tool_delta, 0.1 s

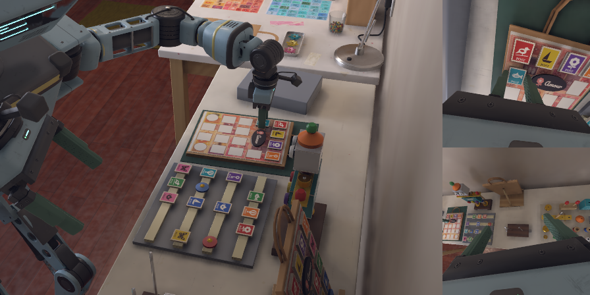R -189 499 541, 65 76 2, -3 5 -100, 110. L 112 921 1291, -1 100 1, -23 1 -97, 33. Base. Camera 951, -1 62 78, 100 1 0

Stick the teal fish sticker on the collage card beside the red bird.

R500500500 L500500501500500500515
